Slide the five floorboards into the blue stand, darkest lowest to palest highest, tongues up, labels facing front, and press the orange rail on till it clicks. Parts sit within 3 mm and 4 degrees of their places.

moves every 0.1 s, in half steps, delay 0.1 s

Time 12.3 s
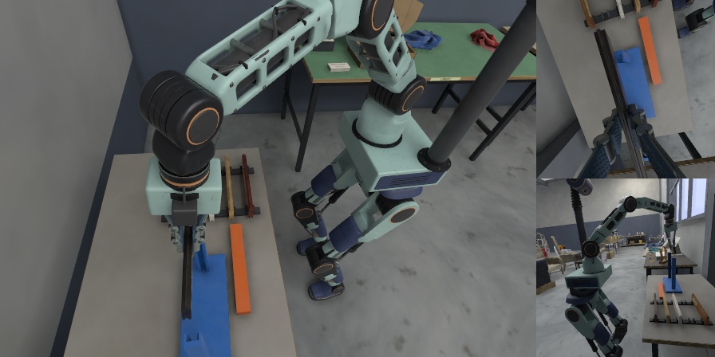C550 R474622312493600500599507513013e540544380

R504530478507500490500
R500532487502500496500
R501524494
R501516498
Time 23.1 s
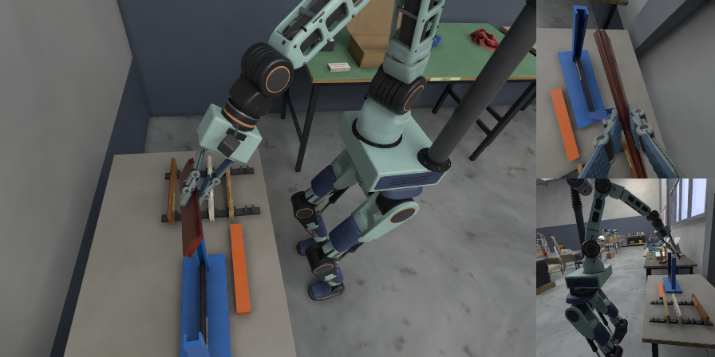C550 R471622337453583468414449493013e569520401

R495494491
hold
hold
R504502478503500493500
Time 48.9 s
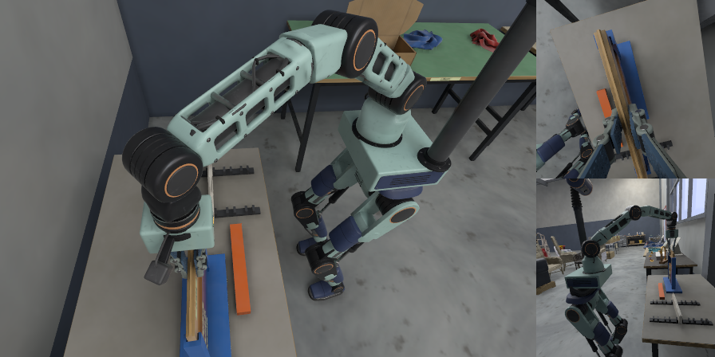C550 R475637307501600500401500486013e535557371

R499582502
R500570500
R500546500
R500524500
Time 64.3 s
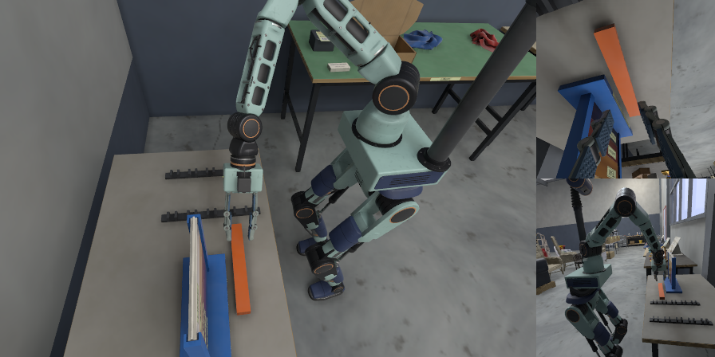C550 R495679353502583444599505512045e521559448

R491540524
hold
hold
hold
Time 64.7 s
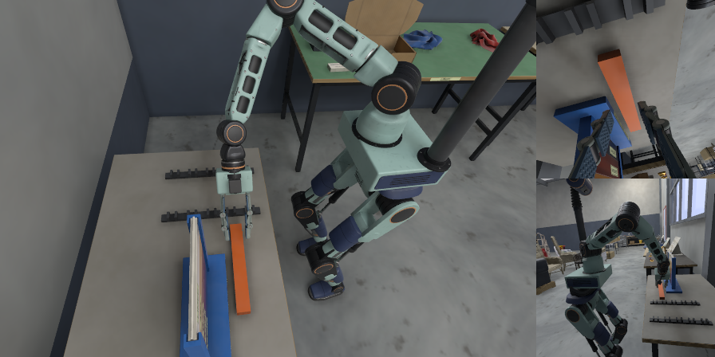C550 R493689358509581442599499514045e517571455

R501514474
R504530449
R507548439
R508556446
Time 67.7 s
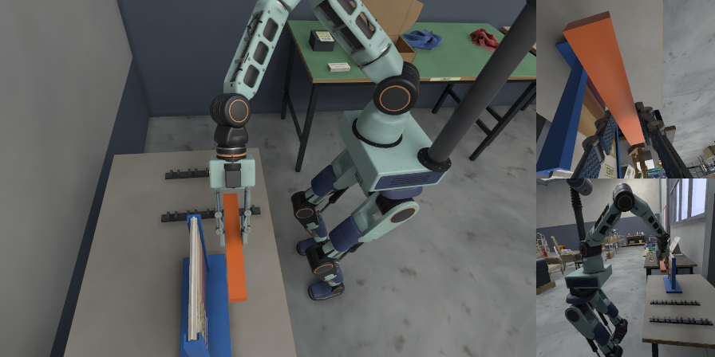C550 R492650334504582442599504513035e525549439

R479404446496498514500
R475418431497500512500
R472430420497500512500
R474454428497500507500
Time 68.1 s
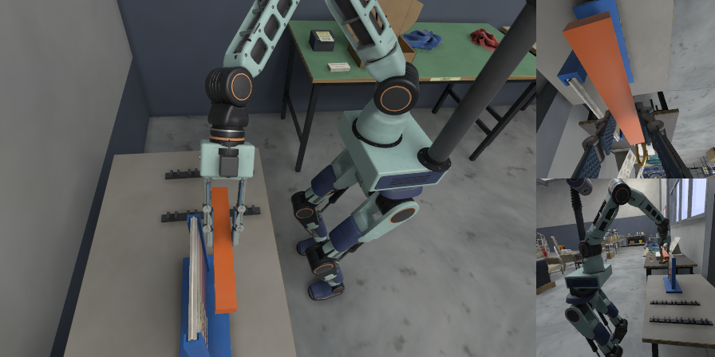C550 R487630321497580441598514514035e532540433

R481476447
R488490474
hold
R500498500499500502500
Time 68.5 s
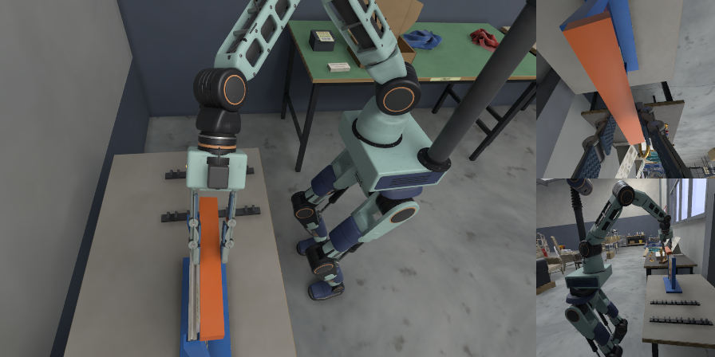C550 R484626311495580440598516514035e530540424

R500498500499500502500
hold
R499502502
R487510500
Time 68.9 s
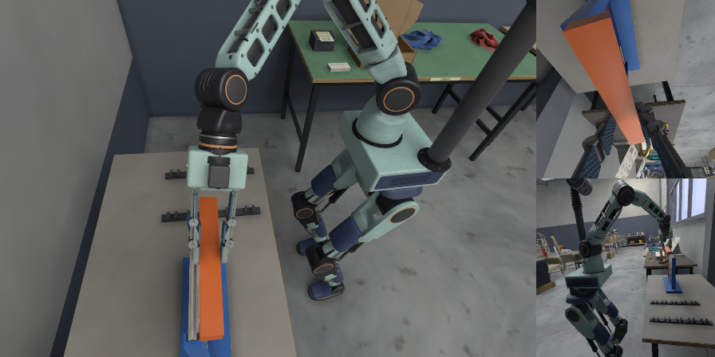C550 R484625311495579439598517514035e531540424

R475520497
R469524496
R470522497
R481518498
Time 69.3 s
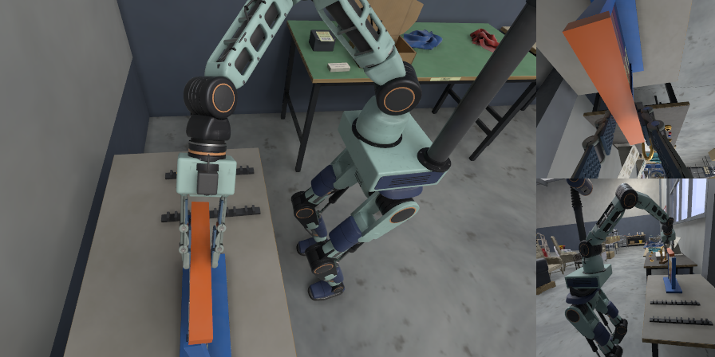C550 R478630311495579439598516514035e527544423

R494516499
R500510500
R501504498
R501500494
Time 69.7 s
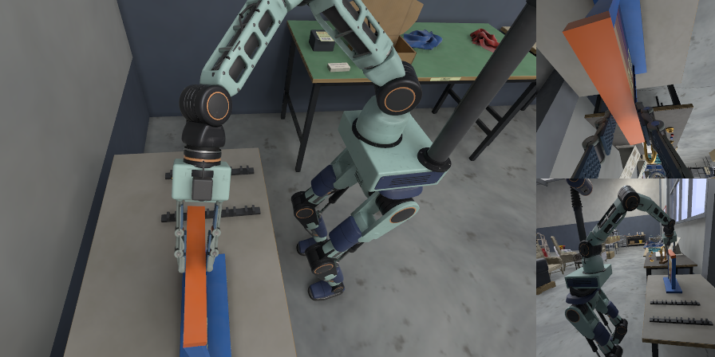C550 R477633310495579439598517513035e525546422

R502500492
R501502494502500501500
R500502496504500502500
R497500496
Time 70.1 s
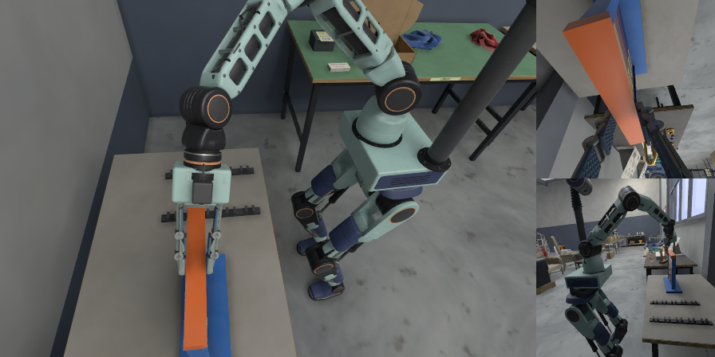C550 R477634309495580441598517514035e525546421

R495498496500500500500
R491500496499500497500
R490500498500500496500
R490500498500500491500
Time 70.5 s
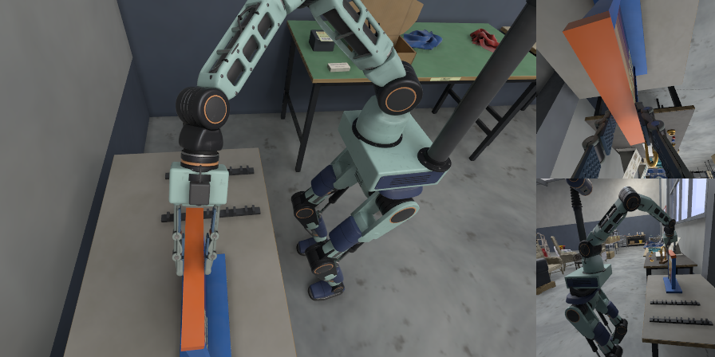C550 R476634309496581441598515514035e524547419

R490500498500500487500
R492502498501500483500
R494502499501500483500
R497506501501500489500
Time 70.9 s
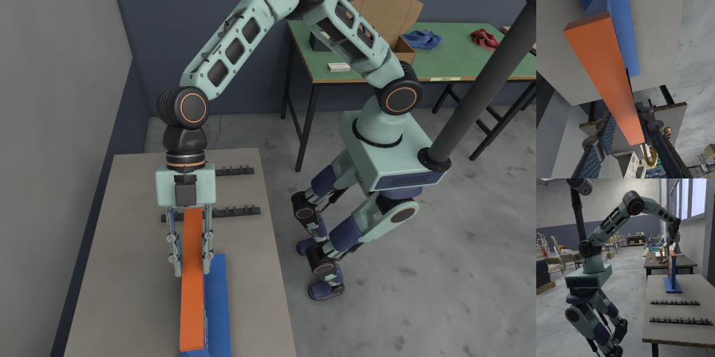C550 R475634309506582443599503514035e520552418

R499508502
R501508503
R502508501
R500510500
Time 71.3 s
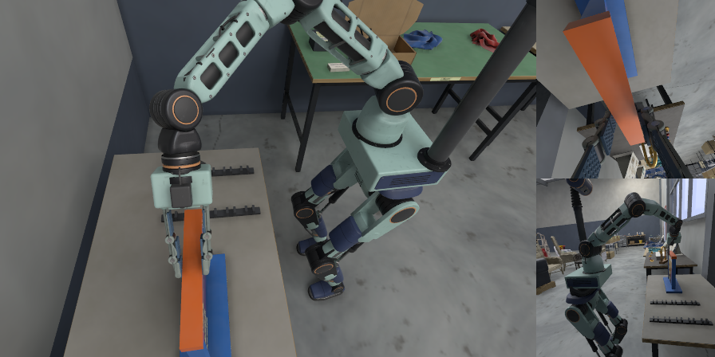C550 R475635309508582443599500514035e519554417

R500512500500500500500
hold
hold
R500504500
R500498500
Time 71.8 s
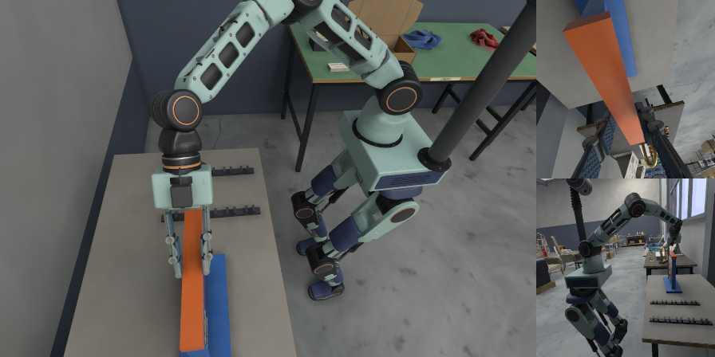C550 R475635309508581443599499514035e518554418

R500496500
hold
hold
R500498500500500500530
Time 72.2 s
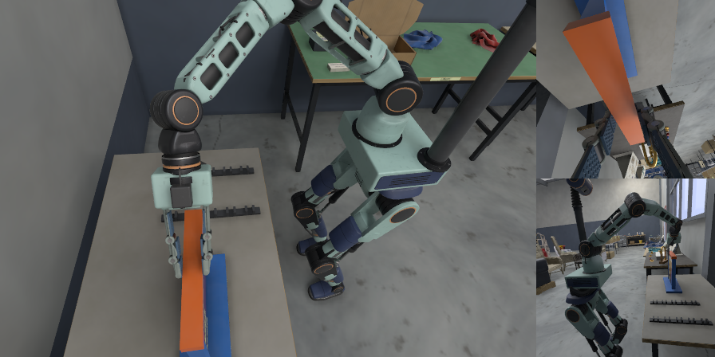C550 R475635309508582443599499514035e519554418

R500500500
hold
R500500504
R499482515
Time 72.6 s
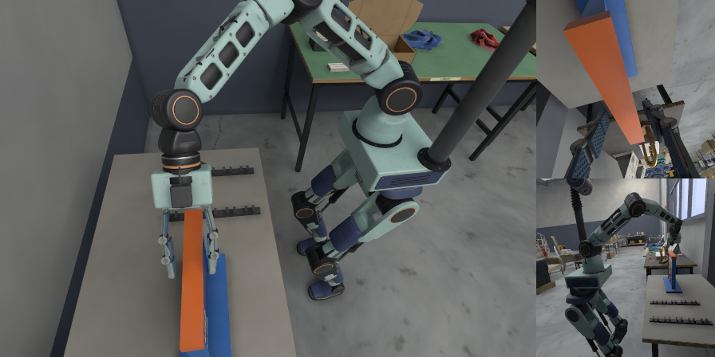C550 R475635309508581443599500514065e519554418

R500460529
R505438545
R519428553
R547436551
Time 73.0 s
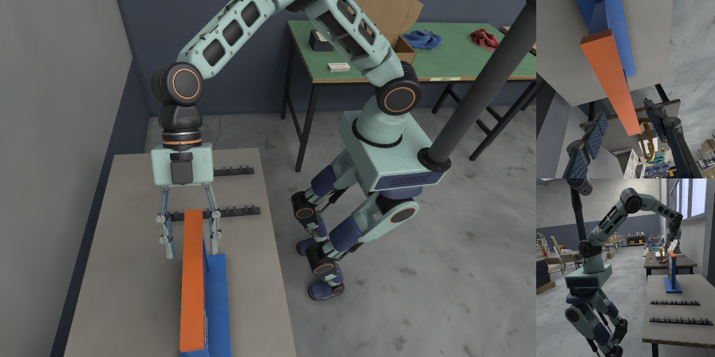C550 R475625317508581443599500514065e522549422

R570456540
R564470528
R548480521
R524492509
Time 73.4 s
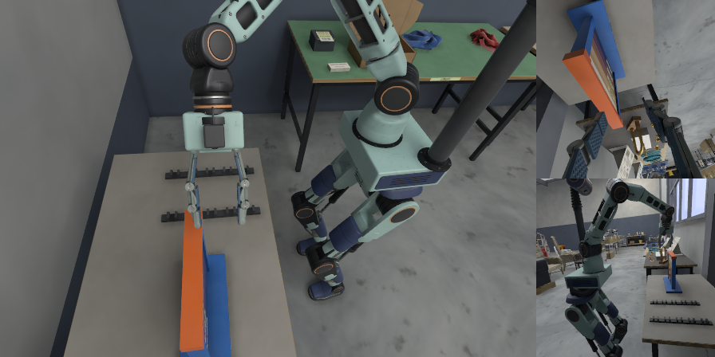C550 R488616325507582443599500513065e534538432

hold
hold
R500500500
hold
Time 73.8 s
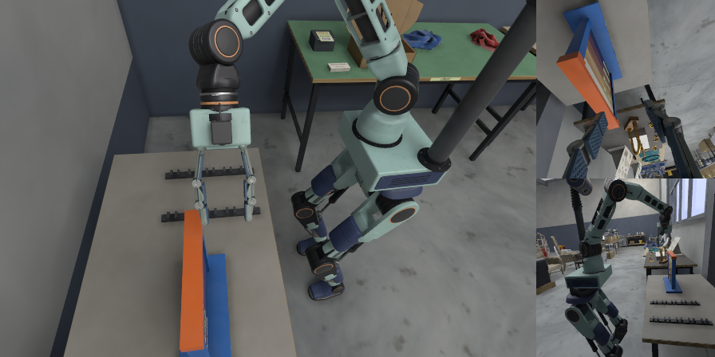C550 R490615326508582443599500514066e537536433

hold
hold
hold
hold
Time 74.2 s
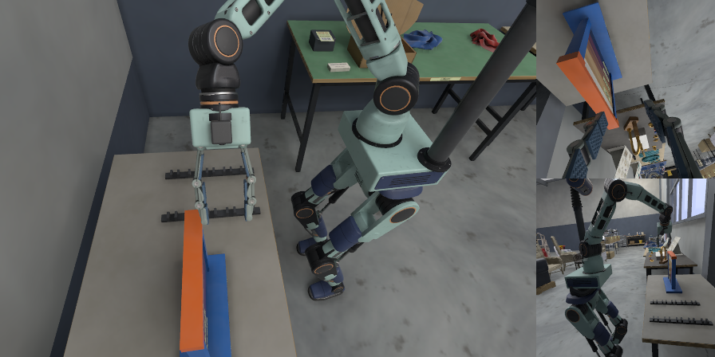C550 R490615326508582443599500514065e537536433

hold
hold
hold
hold
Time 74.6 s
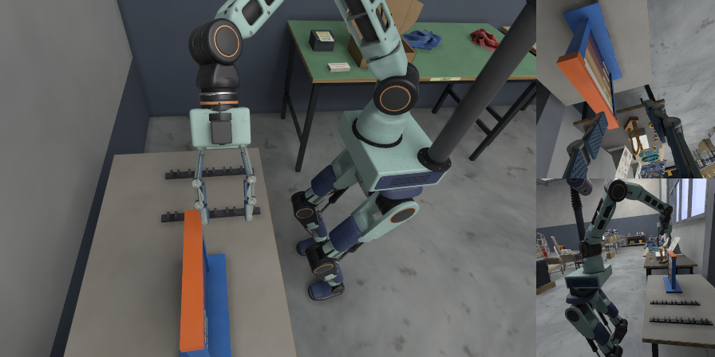C550 R490615326508582443599500514065e536536433

done
